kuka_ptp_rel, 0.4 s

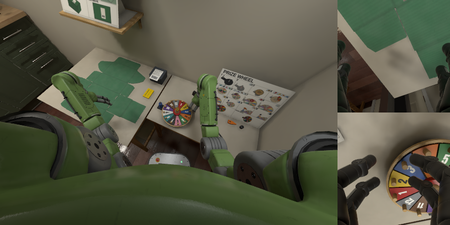R joints -6 -8 42 79 120 148 -14, 477 -151 104, 1 1 -100, -77 64 0, 44, tips 18 -31 147, 18 29 147, -18 29 147, -18 -29 147. L joints 42 -11 69 52 125 141 -147, 399 485 146, 0 0 -100, 64 -77 0, 126, tips 18 74 147, 18 -74 147, -18 -74 147, -18 74 147. Torso joints 727. Base. Camera 94 6 792, 43 3 -90, 8 -100 0

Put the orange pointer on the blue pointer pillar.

R: PTP_REL {A1 13.05, A2 -4.48, A3 3.02, A4 0.05, A5 2.20, A6 -2.85, A7 -17.06}
R: GRIP(33.0)
R: SET_thumb({thumb_x 0.0, thumb_y 4.6, thumb_z -0.5})
R: SET_index({index_x 0.0, index_y -1.9, index_z -0.3})
R: SET_middle({middle_x 0.0, middle_y -1.8, middle_z -0.3})
R: SET_ring({ring_x 0.0, ring_y 1.9, ring_z -0.3})
